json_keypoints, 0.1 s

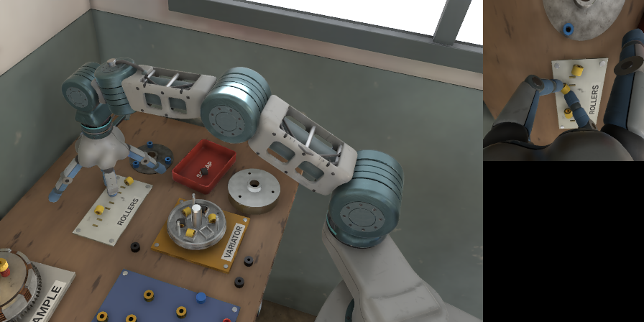R 698 -3 25, 0 0 -100, -82 57 0, 10, tips 0 -14 157, 117 0 144, 0 15 157, -117 0 144. Camera 130 449 764, 34 -64 -69, -86 -52 5
{"arm": {"points": [698.8, -3.4, 145.3, 710.9, -12.0, 25.2, 686.0, 5.4, 25.3], "thumb": [0.0, -14.1, 157.1], "index": [117.0, 0.0, 144.1], "middle": [0.0, 15.2, 157.3], "ring": [-117.5, 0.0, 143.7]}}

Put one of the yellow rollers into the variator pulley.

{"arm": {"points": [698.9, -3.4, 149.1, 706.7, -9.0, 29.1, 690.3, 2.4, 29.2], "thumb": [0.0, -8.7, 154.7], "index": [110.0, 0.0, 149.1], "middle": [0.0, 6.8, 153.8], "ring": [-110.5, 0.0, 148.7]}}
